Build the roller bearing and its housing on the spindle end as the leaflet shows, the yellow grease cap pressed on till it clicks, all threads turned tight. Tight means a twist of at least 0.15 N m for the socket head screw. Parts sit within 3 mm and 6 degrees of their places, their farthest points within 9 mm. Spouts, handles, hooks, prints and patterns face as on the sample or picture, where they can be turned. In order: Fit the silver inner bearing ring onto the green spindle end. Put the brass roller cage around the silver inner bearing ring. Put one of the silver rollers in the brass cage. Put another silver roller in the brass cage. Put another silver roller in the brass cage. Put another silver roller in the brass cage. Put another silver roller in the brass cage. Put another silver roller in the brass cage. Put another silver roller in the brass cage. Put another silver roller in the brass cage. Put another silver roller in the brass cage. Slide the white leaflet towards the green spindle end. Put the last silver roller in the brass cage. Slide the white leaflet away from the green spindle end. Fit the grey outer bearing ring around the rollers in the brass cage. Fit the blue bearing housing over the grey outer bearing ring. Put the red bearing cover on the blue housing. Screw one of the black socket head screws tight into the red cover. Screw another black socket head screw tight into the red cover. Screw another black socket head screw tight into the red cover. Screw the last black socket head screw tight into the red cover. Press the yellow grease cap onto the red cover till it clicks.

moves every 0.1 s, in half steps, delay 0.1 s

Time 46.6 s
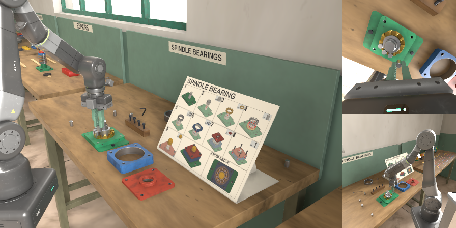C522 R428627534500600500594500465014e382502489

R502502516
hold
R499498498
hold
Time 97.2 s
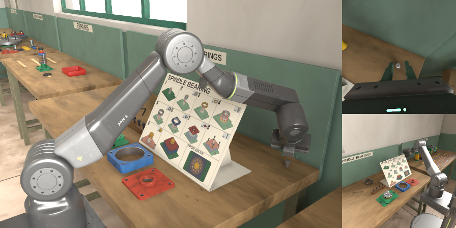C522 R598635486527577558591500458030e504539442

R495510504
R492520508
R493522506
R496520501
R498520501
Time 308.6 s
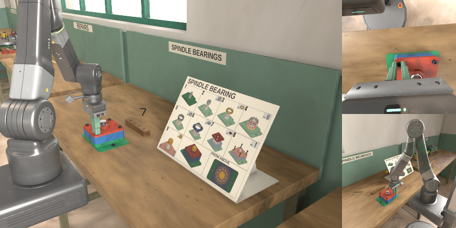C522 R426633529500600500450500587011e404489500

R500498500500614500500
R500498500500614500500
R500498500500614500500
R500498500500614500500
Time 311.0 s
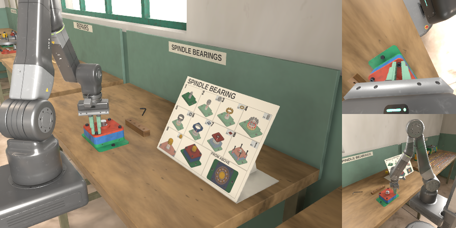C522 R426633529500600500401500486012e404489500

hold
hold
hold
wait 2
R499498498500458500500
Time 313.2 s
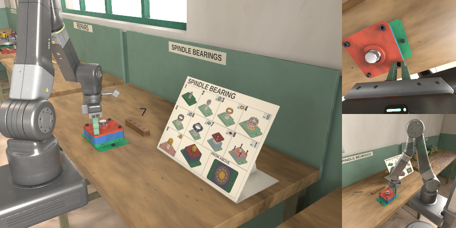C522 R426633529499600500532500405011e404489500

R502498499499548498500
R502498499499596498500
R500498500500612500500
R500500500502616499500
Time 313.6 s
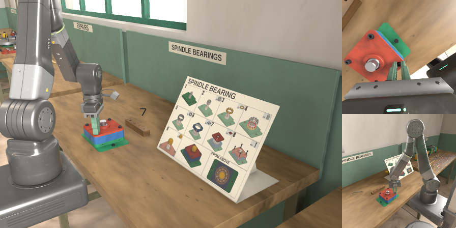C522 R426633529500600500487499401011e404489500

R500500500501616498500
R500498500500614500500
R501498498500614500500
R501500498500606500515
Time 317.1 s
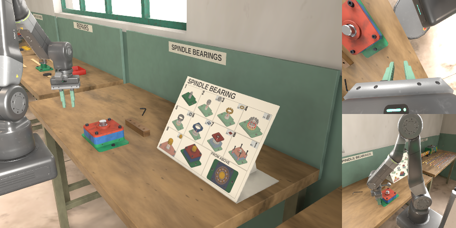C522 R390619566500600500401500484026e365483521

hold
hold
hold
hold
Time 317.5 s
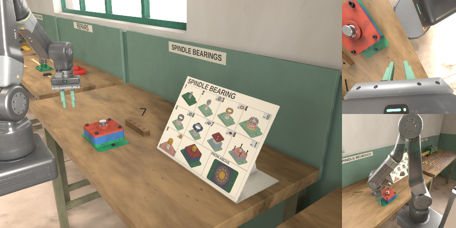C522 R390619566500600500401500484026e365483521

R518492497500500500536
R539486497
R568488498498498501500
R591492499498496499500
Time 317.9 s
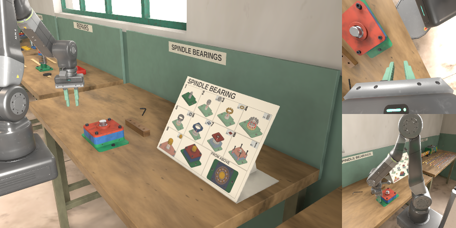C522 R394617566500600500401500484026e366483520

R603498496496492499500
R605502495493490498500
R607506495493490496500
R607508495491488496500
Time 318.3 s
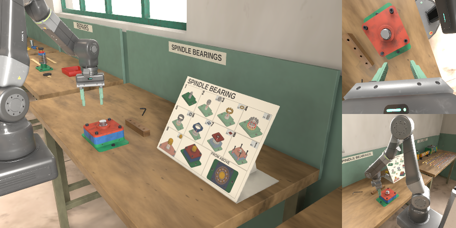C522 R418617565500600496402499478062e376486526

R607510495491488496500
R605510495493488496500
R605510495493488496500
R605510495493488496500
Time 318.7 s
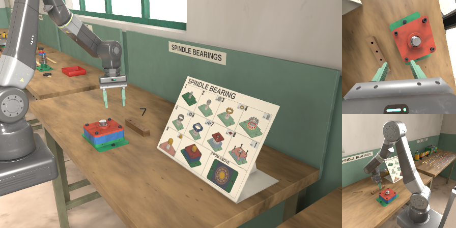C522 R439618565502600490404499470062e389491533

R607510495491488496500
R606508493493488496500
R604508494492488494500
R604508492492486494500
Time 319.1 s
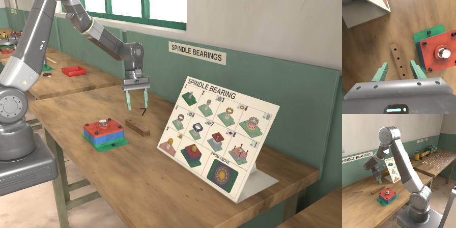C522 R466621563506599484408499461062e403499538

R604510492493488496500
R603510490493488496500
R603508488492488494500
R601508484494488493500
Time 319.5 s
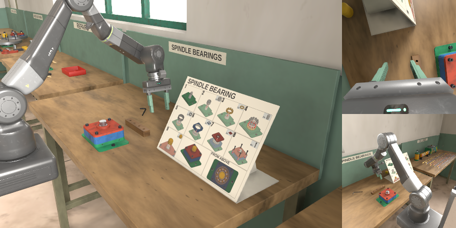C522 R489623562510597479412499452062e416508542

R603508481494488493500
R602508480492488494500
R602510478492488494500
R603510473494488493500
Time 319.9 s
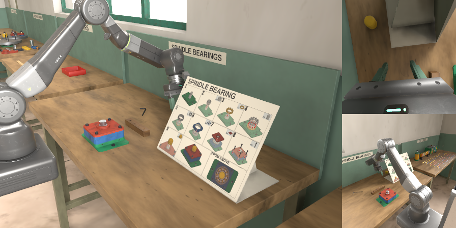C522 R512626558516595475417499445062e429519543

R600510470494488493500
R596510465494488493500
R594512459495490495500
R590516452495492495500
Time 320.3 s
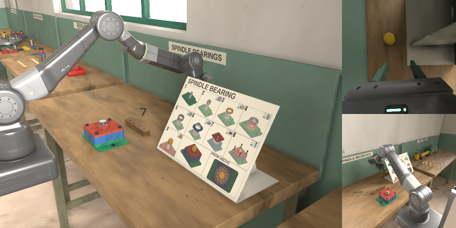C522 R532628552522594472421500438062e441533541

R580520451496494495500
R564520453499496496500
R542518463
R523518477499498498500
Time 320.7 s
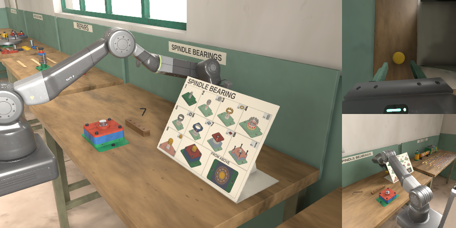C522 R551633540525592471424500434062e451547537

R507510490
hold
hold
hold
hold
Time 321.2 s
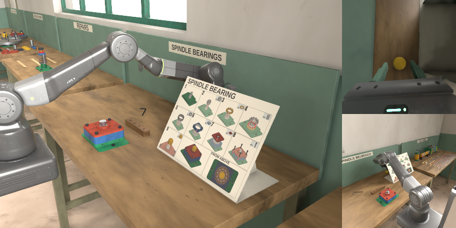C522 R554635538526592471425500434062e454551535

R496496501
R494496502
hold
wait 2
R499508498
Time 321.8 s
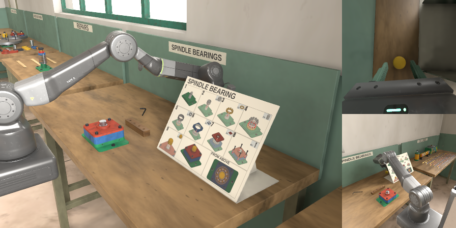C522 R553635538526592471425500434062e453550536

R499518496
R499526496
R498528499
R498530501
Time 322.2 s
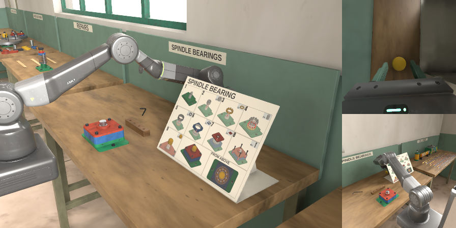C522 R553639538526592471425500434062e454552536

R498526501
R498516499
hold
hold
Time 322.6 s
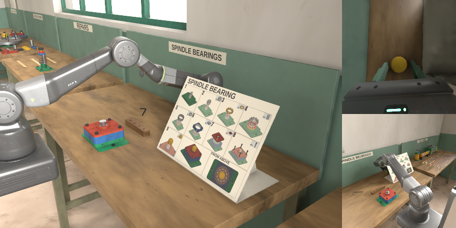C522 R553645538526592471425500434062e455555536

R498496501500500500460
R498498501500500500460
R498498501500500500460
hold
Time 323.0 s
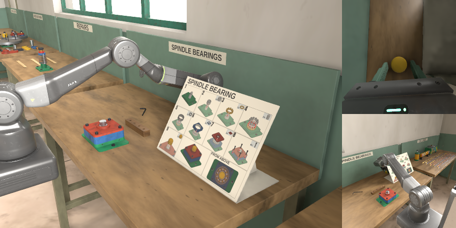C522 R554644538526592471425500434062e455556536

R496498501500500500460
R496498501500500500490
R496496501500500500490
R495484504500500500490
R486470510
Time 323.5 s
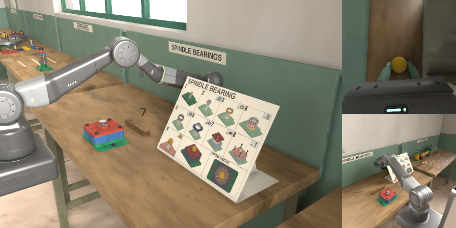C522 R553644538525592471425500434043e455555536

R460462528
R436462545
R417464546
R405470539
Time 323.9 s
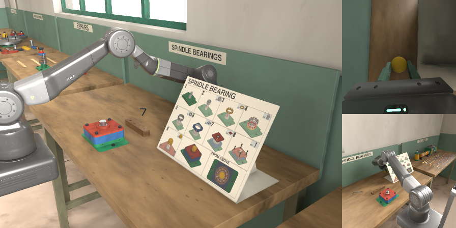C522 R546637544526592471425500434043e450545539

R398474529
R396476521
R396478515
R395480511
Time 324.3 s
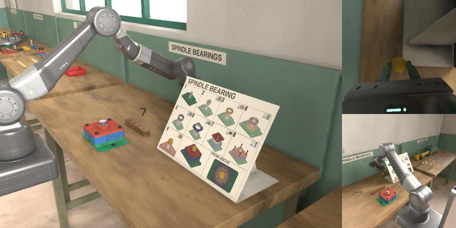C522 R524632551526592471425500434043e437527542

R394482507500500500500
R393482503500498500500
R394480499500492500500
R395480496501486502500
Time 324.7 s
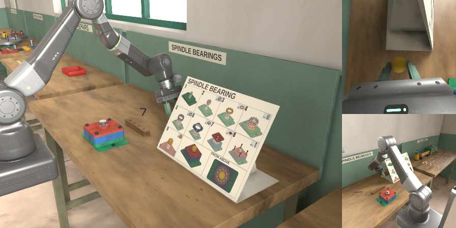C522 R501628553527592471426501433043e423513541

R396482494501482502500
R396482494500482500500
R396480492500482500500
R395480490501480502500
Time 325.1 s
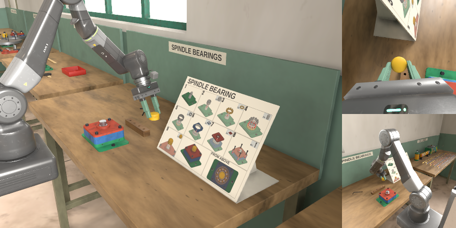C522 R478624552530592475435501424043e408501538

R397482488501480502500
R397484488500482500500
R395486488500482500500
R397490488501482502500
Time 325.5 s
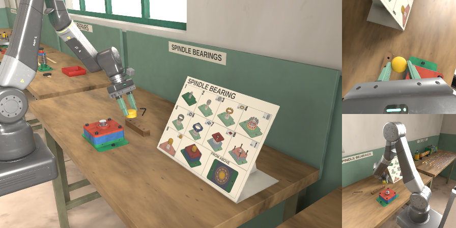C522 R455620549534592480447501415043e392491532

R403494488501484502500
R414500489498488501500
R438506493
R463510496501498502500
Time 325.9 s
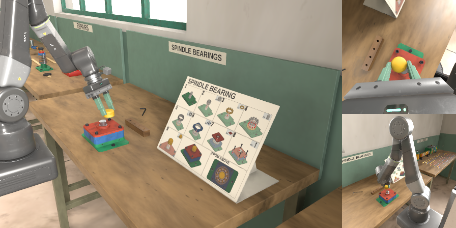C522 R433619547536592483457500410043e379486526

R485508498
hold
hold
hold
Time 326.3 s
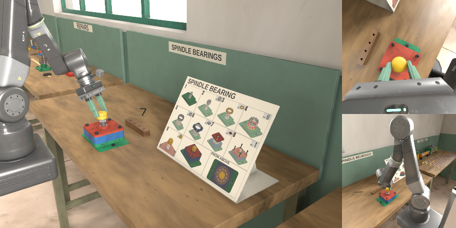C522 R428621546535592484458500409043e377486526

R500498500
hold
R500502500
R502508499
R502512499
R502512499
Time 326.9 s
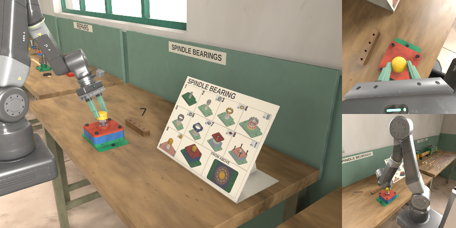C522 R428621546535592484458500409043e378486527

R501512498
R499514498
R498516499
R498518499
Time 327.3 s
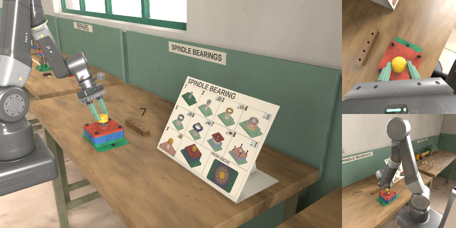C522 R429624546535592484458500409043e380488530

R500516500
R500512500
R499510498
R499514498
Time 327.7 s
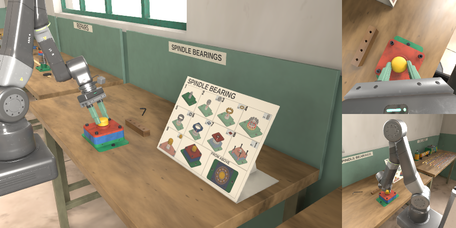C522 R429628546535592484458500409043e383489533

R500516500
R500520500
R500522500
hold
